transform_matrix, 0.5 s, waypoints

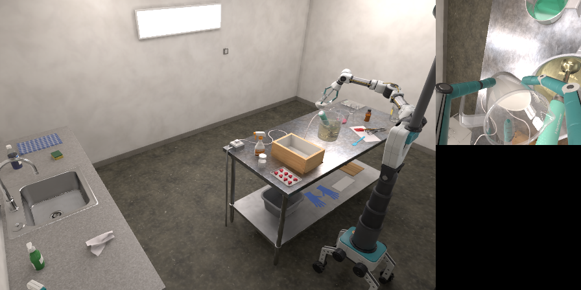R 791 -425 1224, 43 8 -90, -86 34 -38, 76, tips 0 -32 200, 31 16 200, -58 33 200. Base. Camera -440 1826 2236, 66 -54 -53, -64 -77 0
matrix: -0.274 -0.860 0.431 0.791 -0.938 0.338 0.078 -0.425 -0.213 -0.383 -0.899 1.224; gripper: 0.076; thumb: 0.000 -0.032 0.200; index: 0.031 0.016 0.200; middle: -0.058 0.033 0.200
base: 0.000 0.000 0.000

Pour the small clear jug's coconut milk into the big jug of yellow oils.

matrix: -0.240 -0.802 0.547 0.792 -0.930 0.352 0.108 -0.429 -0.279 -0.482 -0.830 1.220; gripper: 0.061; thumb: 0.000 -0.018 0.197; index: 0.014 0.006 0.195; middle: -0.038 0.021 0.200
